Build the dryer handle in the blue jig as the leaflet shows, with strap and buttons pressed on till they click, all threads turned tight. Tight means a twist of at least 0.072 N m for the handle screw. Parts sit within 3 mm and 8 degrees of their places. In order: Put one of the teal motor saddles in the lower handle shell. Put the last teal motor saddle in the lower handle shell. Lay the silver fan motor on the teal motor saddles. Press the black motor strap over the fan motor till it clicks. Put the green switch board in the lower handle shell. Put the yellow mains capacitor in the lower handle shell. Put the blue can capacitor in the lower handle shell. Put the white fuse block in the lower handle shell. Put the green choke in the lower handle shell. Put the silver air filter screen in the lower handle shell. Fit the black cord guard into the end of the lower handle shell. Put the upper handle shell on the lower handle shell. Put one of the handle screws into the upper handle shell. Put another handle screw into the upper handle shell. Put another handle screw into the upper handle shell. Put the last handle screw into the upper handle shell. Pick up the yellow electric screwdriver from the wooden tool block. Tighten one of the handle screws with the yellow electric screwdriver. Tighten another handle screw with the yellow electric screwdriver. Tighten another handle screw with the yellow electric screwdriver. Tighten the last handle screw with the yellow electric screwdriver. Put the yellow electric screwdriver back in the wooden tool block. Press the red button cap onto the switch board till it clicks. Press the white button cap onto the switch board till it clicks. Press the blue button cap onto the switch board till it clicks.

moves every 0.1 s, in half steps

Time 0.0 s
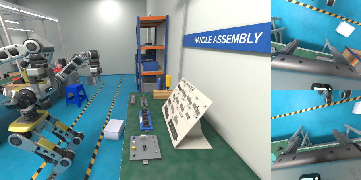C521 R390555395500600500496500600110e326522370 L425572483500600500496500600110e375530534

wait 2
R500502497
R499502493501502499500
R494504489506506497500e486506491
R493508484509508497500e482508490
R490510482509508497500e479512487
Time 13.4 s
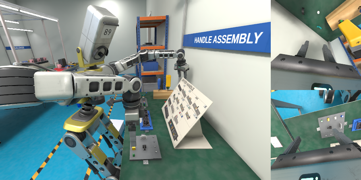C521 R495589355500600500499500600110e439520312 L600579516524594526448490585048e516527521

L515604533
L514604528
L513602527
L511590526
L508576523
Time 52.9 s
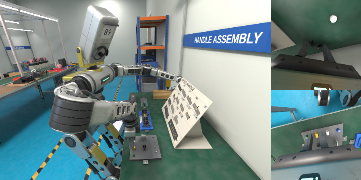C521 R491623374500600500500500600023e462537315 L603630495525596485559497580047e521557517

hold
L500500500500502500484
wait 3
L500500500500500500496
hold
hold
L497482503500498500500
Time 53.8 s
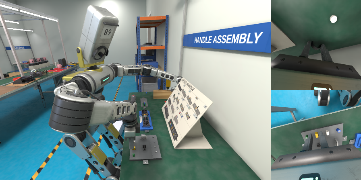C521 R491623374500600500500500600023e462537315 L603630495525596485560497580034e521557517

L493464507500492500500
L480456517500480500500e481460541
L464462527500470500500e471456556
L445470529500468500500e459460566
L426478525500474500500e446468573
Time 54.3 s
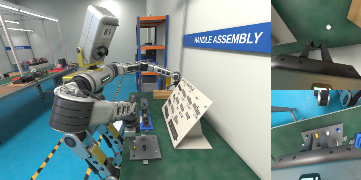C521 R491623374500600500500500600023e462537315 L595621500528596490544496590034e515548529

L407488511499494501500e440482573
L391496495499516501500e435494570
L386500487499528501500e427498566
L386502487499532501500
L386502487500532503500
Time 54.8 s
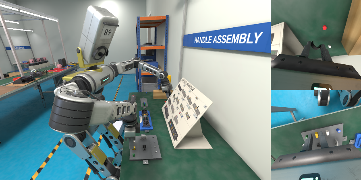C521 R490623374500600500500500600023e462538315 L568619500527595487554497584034e497546548

L386500484501534501500
L390502468500536500500
L400504450500538500500
L420508425501540501500
L441510406500540503500
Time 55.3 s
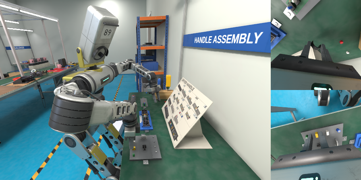C521 R490623374500600500500500600023e462538315 L540620489522595479578496562034e485549555

L460514405500536503500e561488468
L471520419500530500500e562486461
L483532449500520500500
L493538476499510501500
L497526491
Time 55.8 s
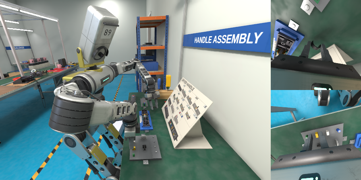C521 R491623374500600500500500600023e462538315 L533627472515596475590497543034e499548547

hold
L500500500
hold
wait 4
L500504500
L500510500
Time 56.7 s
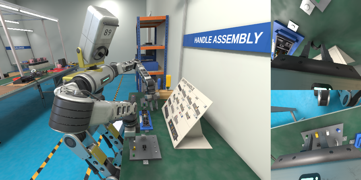C521 R491623374500600500500500600023e462538315 L533628471515596475590497543034e499548547

L500512500
L500510500
L500506500
hold
hold
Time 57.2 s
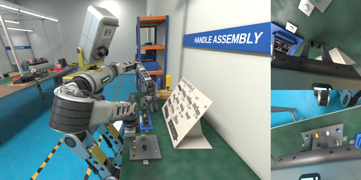C521 R491623374500600500500500600023e462538315 L533630471515596475590497543034e500549546

L500500500500500500512
hold
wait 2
L500498500
L500482500
L500462500
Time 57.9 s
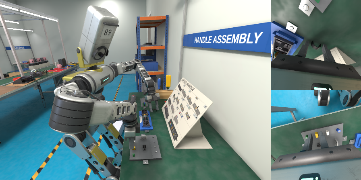C521 R491623374500600500500500600023e462538315 L533629471515596475590497543046e499548546

L500446500504504501500
L500444500508512503500
L499466501518524507500
L499492501527534510500
L500506500528536511500e551478452
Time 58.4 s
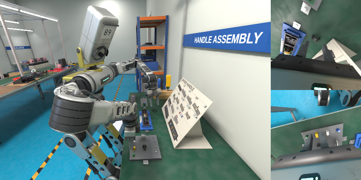C521 R491623374500600500500500600023e462538315 L533619472507599485596497527046e502544544

L500510500527534510500
L500518503521524507500
L500524503513512504500
L500516500504504501500
L500506500500502500500
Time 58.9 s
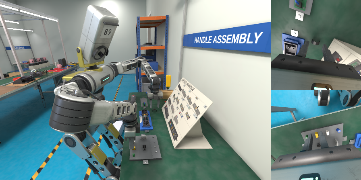C521 R491623374500600500500500600023e462537315 L533623472500600500600500508046e510542535

L500500500
hold
hold
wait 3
L500510500
L501520501
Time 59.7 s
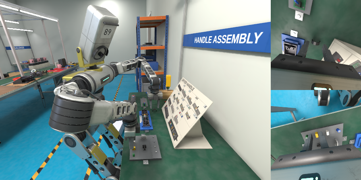C521 R491623374500600500500500600023e462537315 L533624472500600500600500508046e510542535

L501526501
L500526500
L500520500
L501512499
hold
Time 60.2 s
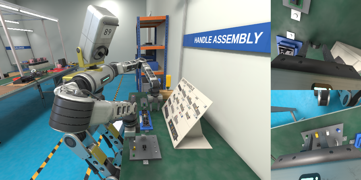C521 R491623374500600500500500600023e462537315 L533629472500600500600500508046e512545534

L500502500
L500500500500500500481
hold
hold
hold
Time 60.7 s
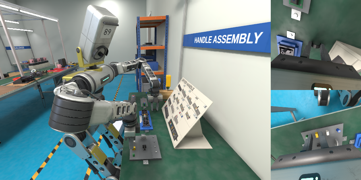C521 R490623374500600500500500600023e462537315 L533629472500600500600500508030e512545534

hold
L499504501500500500496
hold
hold
L499480501
L499454499
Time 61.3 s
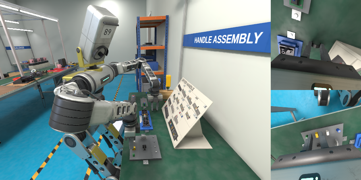C521 R491623374500600500500500600023e462537315 L533627472500600500600500508028e511544535

L492432486e494468503
L479426467500502500500
L461442440501506501500
L447466420501506501500
L438478409500506500500e544476425
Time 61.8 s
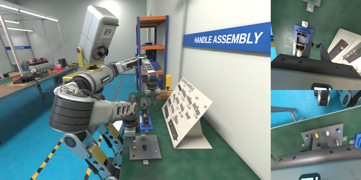C521 R491623374500600500500500600023e462537315 L526612460500600500600500505028e515537528

L440486408500506500500e544478414
L445506416499506501500e540494413
L454530430499506501500e533508420
L472546460
L490550484
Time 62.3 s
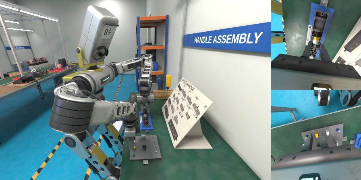C521 R491623374500600500500500600023e462538315 L513616441500600500600500500028e524536508

L499532499
hold
hold
L500500500
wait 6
L501502501
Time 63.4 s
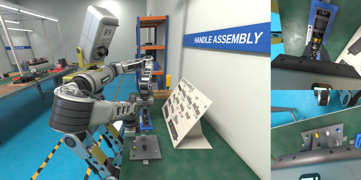C521 R491623374500600500500500600023e462537315 L512620441500600500600500500028e525539507

L503502500
L501502499
L499502499499500499500
L500506500
L500508500
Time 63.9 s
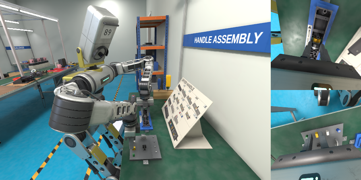C521 R491623374500600500500500600023e462537315 L513621441501600499600499500028e525539507

hold
L500500500
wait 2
L500506500500500500493
L500514500
L500518500
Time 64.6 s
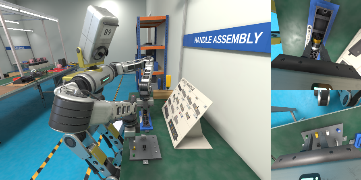C521 R490623374500600500500500600023e462537315 L513622441501600499600499500028e525540507

L500520500
L500522500
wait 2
L500510500
L500502500
L500500500
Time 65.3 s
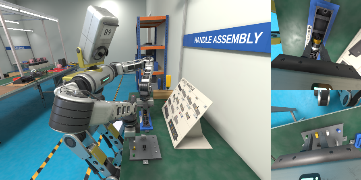C521 R491623374500600500500500600023e462538315 L513622441501600499600499500028e525540507

L500500500500500500510
hold
hold
hold
L500496500
L501474501
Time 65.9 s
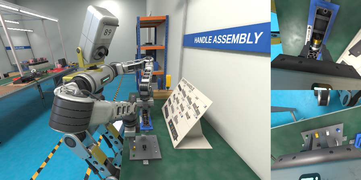C521 R491623374500600500500500600023e462537315 L513622441501600499600499500038e525540507

L500450508
L500444540
L502454574e461472583
L504474598
L504492609501498501487
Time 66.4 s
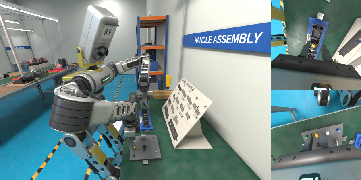C521 R491623374500600500500500600023e462537315 L513610454501600499600499500038e517534524

L504502612
L504502612
L504502612
L502504613
L502512607
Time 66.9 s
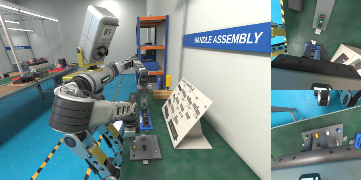C521 R491623374500600500500500600023e462537315 L514611484500600499600500501025e490544552

L502524596
L502540565
L501548533
L501532510
hold
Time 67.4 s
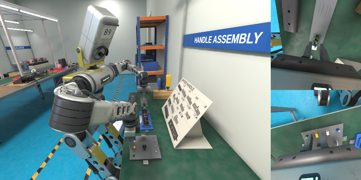C521 R491623374500600500500500600023e462537315 L514620499500600500600500501025e476551559

hold
L500500500
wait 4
L503512500
L503526500
L500532500
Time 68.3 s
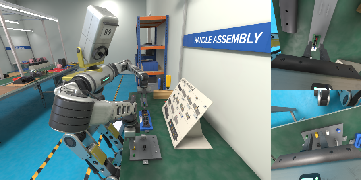C521 R491623374500600500500500600023e462537315 L515622499500600500600500501025e477551558

L500530500
L500524500
L500516500
L500508500
hold
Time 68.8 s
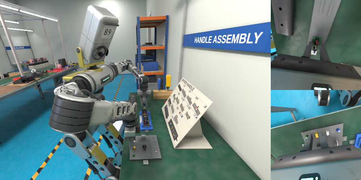C521 R491623374500600500500500600023e462537315 L515628499500600500600500501025e479551558

hold
L500500500500500500481
hold
hold
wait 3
L500476500
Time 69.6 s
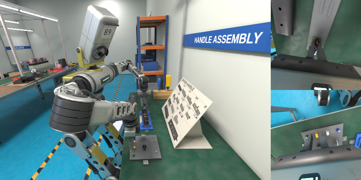C521 R491623374500600500500500600023e462537315 L515627499500600500600500501011e479551558

L499452499
L499434490
L499428476
L499442445
L496466417
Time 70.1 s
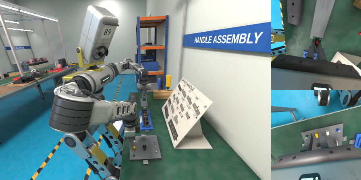C521 R490623374500600500500500600023e462537315 L514611491500600500600500501011e481548557

L496484400
L496492394
L495494392
L495500395499502501500
L496522414
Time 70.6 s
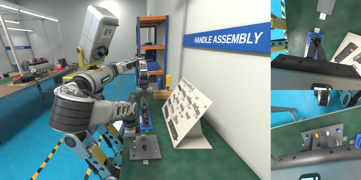C521 R491623374500600500500500600023e462537315 L513610463500600500600500500011e510540536

L496544434e554508430
L497552463e533516451
L501548487
L503530500
hold
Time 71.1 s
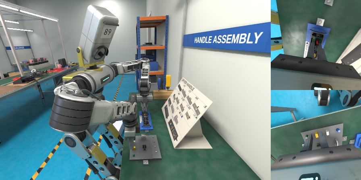C521 R491623374500600500500500600023e462537315 L513621456500600500600500500011e518544525

L499500501
hold
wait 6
L501500499
L501500499499500499500
L501502499
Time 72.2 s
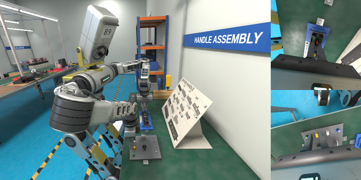C521 R491623374500600500500500600023e462537315 L513621456500600499600500500011e518544525

L500506500
L500508500
L500508500
hold
hold
hold
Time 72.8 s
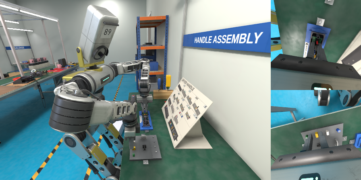C521 R491623374500600500500500600023e462537315 L513622456500600499600500500011e518545525

R501512501 L500504500
R501522504 L500508500
R501522501
R501516499 L500502500500500500510
R500508500 L500502500500500500505
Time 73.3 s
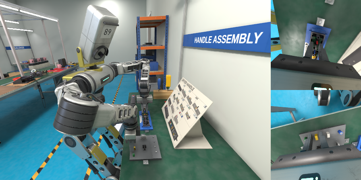C521 R491627375500600500500500600023e464540316 L513623456500600499600500500019e518546525

R501502501
L500500500
R500500500500500500477
hold
hold
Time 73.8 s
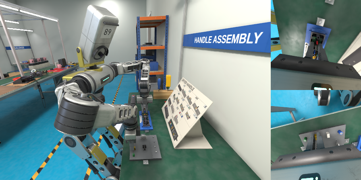C521 R491627375500600500500500600008e464540316 L513624456500600499600500500016e518546525

hold
L500496500
L500474500
L500450503
L500434523
L500432548497502500500
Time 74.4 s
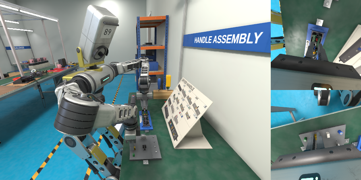C521 R491627375500600500500500600008e464540316 L513614458501600499600499500016e516542528

L498458578493502501500
L498490598492500500500
L494508607492500500500
L488510607492502500540
L478512606490502501540
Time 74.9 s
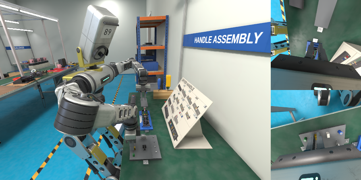C521 R491627375500600500500500600008e464540316 L512610483500600491600500499018e486547555

L468512604490500501540e330550550
L458510600492500500513e327552527
L450510594492500500500e332546503
L444510594492500500500e340536481
L444512594492502500500e353524468
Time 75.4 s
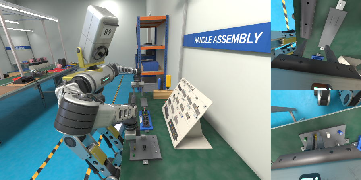C521 R491627375500600500500500600008e464540316 L500613509500598481600500499062e440560560

L444520589492502500500e377516458
L450532577493500501500e408508461
L469544551496500501500e448504476
L486548525e482504490
L496532507
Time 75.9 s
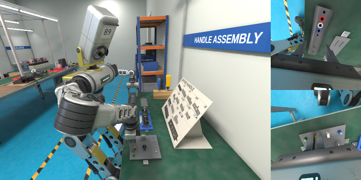C521 R491627375500600500500500600008e464540316 L490622526500597475600500498062e419562552

hold
hold
hold
R500476500
R501452501
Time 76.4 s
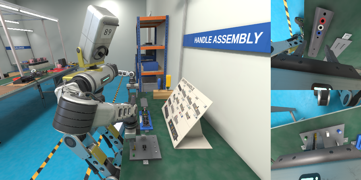C521 R491624375500600500500500600008e463539316 L490623526499597476600500498062e419562552

R501432507
R504428518
R515444547
R525466577e570468557
R531486594e587476574
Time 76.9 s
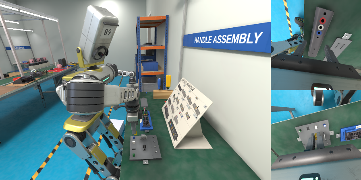C521 R495610387500600499500501600008e469530322 L490623526499597476600500498062e419562552

R532494601e586490581
R531500602e579498585 L500500500
R532502601e569502589
R532500601e559504591
R532500601e550508591
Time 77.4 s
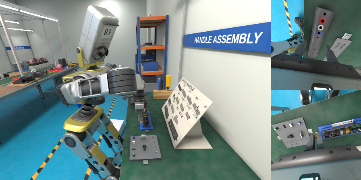C521 R503610414500600500500500600008e489529345 L490623526500597476600500498062e419562552

R532504598e543514592
R529512589e533514582
R518526561e524524561
R510536530e514526531
R504528507e506516511
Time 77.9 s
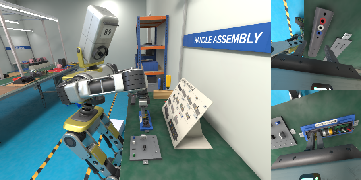C521 R509616431500600500500500600008e498534364 L490623526500597476600500498062e419562552

hold
hold
hold
R500500500
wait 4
R499508499
R499516499
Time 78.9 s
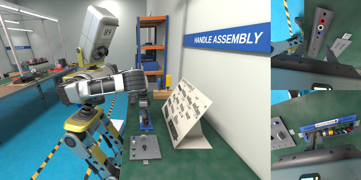C521 R509617431500600500500500600008e498535364 L490623526500597476600500498062e419562552

R500522500
R501520501
R500514500
hold
R500500500
hold
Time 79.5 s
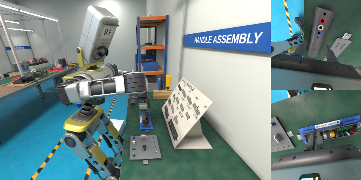C521 R509621431500600500500500600008e498537365 L490623526500597476600500498062e419562552

hold
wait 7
R500502500
R500504500
R500506500
R500506500
